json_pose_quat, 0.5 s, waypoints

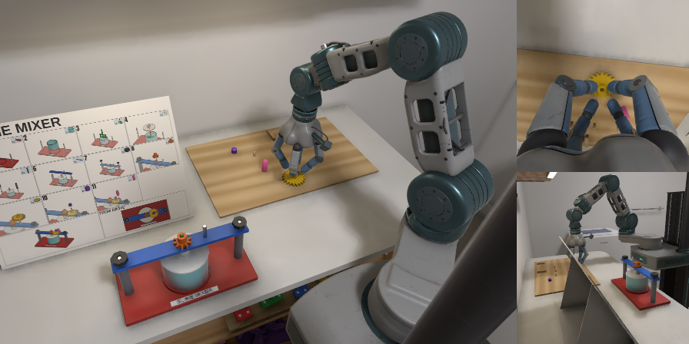R 530 -30 60, 0 0 -100, 62 79 0, 31, tips 0 -25 157, 25 0 157, 0 25 157, -25 0 157. Base. Camera -136 425 736, 66 -34 -66, -41 -91 6
{"arm": {"position": [0.530, -0.030, 0.060], "rotation": [0.001, -0.327, -0.945, -0.001], "gripper": 0.031, "thumb": [0.000, -0.025, 0.157], "index": [0.025, 0.000, 0.157], "middle": [0.000, 0.025, 0.157], "ring": [-0.025, 0.000, 0.157]}, "base": [0.000, 0.000, 0.000]}

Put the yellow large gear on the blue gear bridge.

{"arm": {"position": [0.531, -0.031, 0.034], "gripper": 0.032}}
